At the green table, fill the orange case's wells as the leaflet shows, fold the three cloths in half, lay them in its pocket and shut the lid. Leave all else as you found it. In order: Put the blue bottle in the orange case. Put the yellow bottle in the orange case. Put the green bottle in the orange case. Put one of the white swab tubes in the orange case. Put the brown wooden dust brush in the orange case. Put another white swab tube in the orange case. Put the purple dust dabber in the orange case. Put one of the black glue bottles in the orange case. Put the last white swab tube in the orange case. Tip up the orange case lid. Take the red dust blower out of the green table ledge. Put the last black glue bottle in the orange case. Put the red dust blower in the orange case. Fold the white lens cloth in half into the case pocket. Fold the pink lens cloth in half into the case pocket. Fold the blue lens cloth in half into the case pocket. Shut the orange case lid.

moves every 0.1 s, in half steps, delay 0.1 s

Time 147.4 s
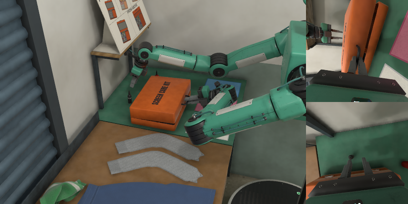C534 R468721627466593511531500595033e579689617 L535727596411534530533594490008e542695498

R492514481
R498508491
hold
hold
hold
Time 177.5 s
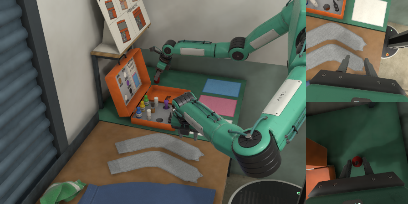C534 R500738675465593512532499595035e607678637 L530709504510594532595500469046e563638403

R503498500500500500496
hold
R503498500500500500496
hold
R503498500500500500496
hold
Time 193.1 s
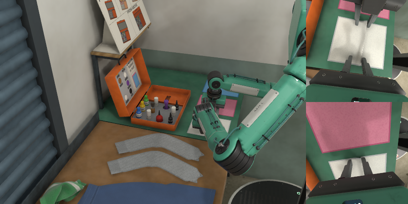C534 R568746583499600500595500468026e660707578 L557745554515588545595500468026e559674440

hold
hold
R503504500500500500494 L503504500500500500493
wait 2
L503502500
R501504502500500500494 L503504500499500498495
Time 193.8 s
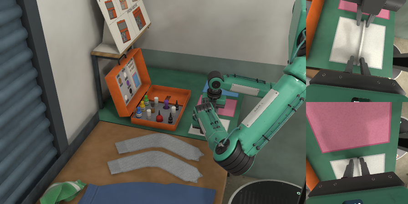C534 R568746583499600500595500468021e660707578 L557745554515588545595501468020e559674440

hold
hold
R503502500
R503504500500500500496 L503504500498500501495
hold
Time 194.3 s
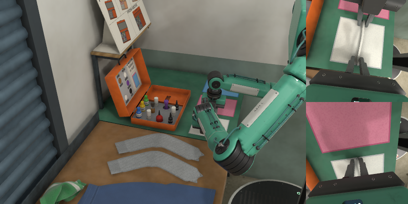C534 R568746583499600500595500468013e660707578 L556745554515588545595500468012e559674440

hold
hold
R503504500500500500494 L503504500500500500494
R503504500500500500494 L503504500500500500494
hold
hold
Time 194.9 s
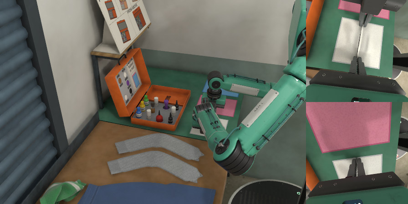C534 R568746583499600500595501468005e660707578 L556745554515588545595501468003e559674440

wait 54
R501504502e499506543
Re498510585
R501502502500500500495e496508600
Re490500603
Re487494602
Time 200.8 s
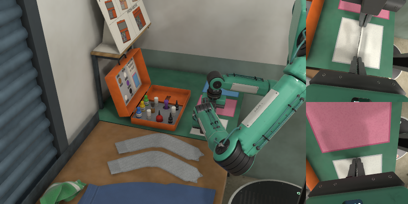C534 R568746583499600500595501468002e660708592 L556745554515588545595501468003e559674440

Re481488599 L503502500499500498495
Re478484595
R500502503e474478593
Re469474591
Re467468588
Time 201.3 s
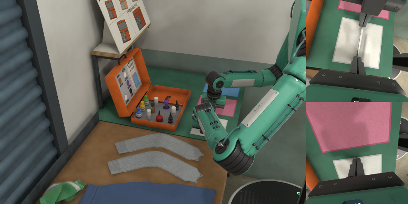C534 R568746583500600500595500469002e654705618 L556745554516588545595500468002e559674440

Re461464585
Re459460579
Re455454574
Re454450570
Re453448563
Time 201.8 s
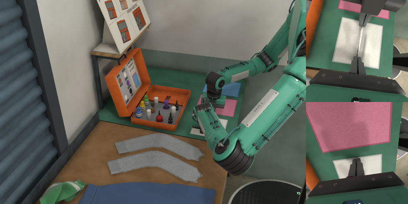C534 R568746583500600500595500469002e643695639 L556745554516588545595500468002e559674440

R503500503e459454550 L503500500
R503492503e475472529 L503492500498498501500
R501480502500502500500 L503480500
R503466500 L504466502
R502458499 L503458500
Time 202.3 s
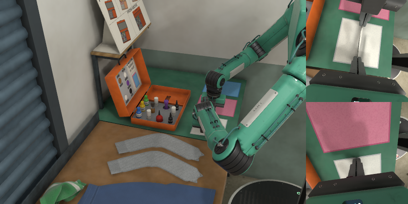C534 R568744583500600500595500468002e634686649 L557743554515588545595500468002e559674440

R502456499 L503456500
R500456500 L501458502
R501458502 L501456502
R501458502e484486509 L503456503
R500456503499498498500 L504458505502498499500
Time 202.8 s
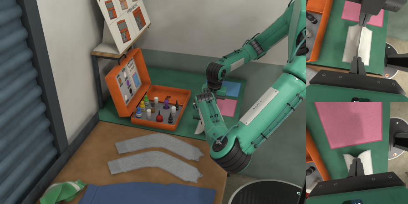C534 R568733584500600500595500468002e633684651 L557732554515588545595500469002e556670438

R501456504 L502458506
R500458506 L500456506
R500460506 L501458507
R500464506e485484510 L502464506
R500470506500498500500e482478515 L502472506500498500500
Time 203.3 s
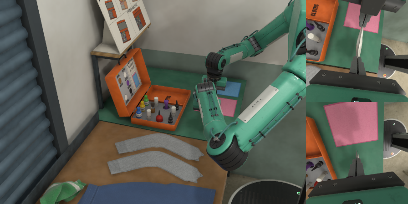C534 R568721585500600500595500469002e630680653 L557720556515588545595500469002e553667438

R500478506e486482512 L501478504
R503486503 L503486503
R503492500 L501492502
hold
hold
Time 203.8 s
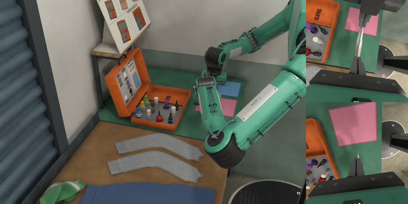C534 R568716586500600500595499470002e627677656 L557715557514588546595500470002e552666439

hold
hold
R502500499
hold
R502500499
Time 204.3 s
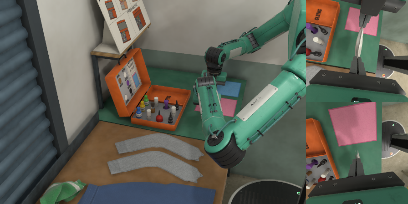C534 R567716586500600500595499470002e627677656 L556715557514588546595500470002e552666439

hold
hold
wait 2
R493496501502500506500 L493498501
R484496503506498510500 L484498503501500502500
R473494505509498516500 L474496506503498503500
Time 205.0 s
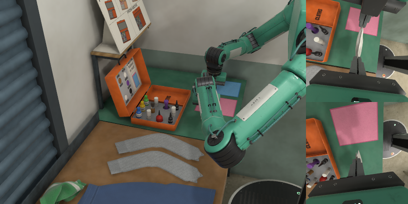C534 R566716586498600501595503470002e627677656 L555715557514588546595500470002e552666439

R462494508511500522500 L462494508503498503500
R458494509511500525500 L458494509501498504500
R458494509511500525500 L458494509502498506500
R465494508510500521500 L465496508502496506500
R471494506508500519500e490492503 L471494506
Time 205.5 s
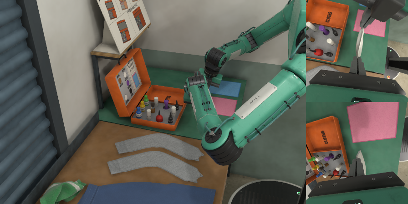C534 R555715588477597510593525471002e625676655 L544714559510587548596504472002e550664441

R478494505507500515500e493492504 L477494504501498502500
R485496504505498509500 L484496503501500502500
hold
R500498500500500503500 L500500500
hold
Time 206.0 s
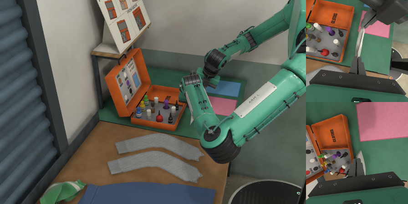C534 R551714589468594514590534473002e623675655 L540713560509587548596506473002e549664442

hold
hold
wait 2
L504498499
hold
hold
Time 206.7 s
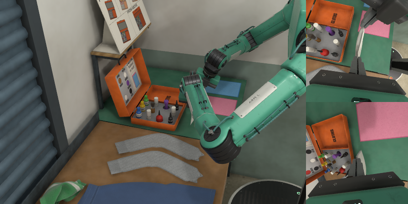C534 R551714589468594514590535473002e624675656 L540713560509587548596506473002e549664442

hold
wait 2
Re511524483
R502498499e529552460
R503500497e537564445
Re539560438
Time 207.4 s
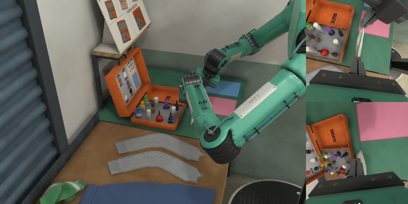C534 R550714589468594513590534473002e627681652 L540714560509587548596505473002e549664442

Re539558431
Re536554428
Re532550423
Re531546419
Re529540413
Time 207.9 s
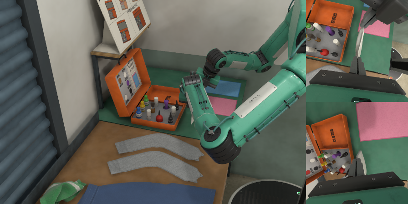C534 R550714589468594513590534473002e638696633 L540713560509587548596505473002e549664442

R504500499e524532423
Re511516454
hold
hold
R501498502500500500500
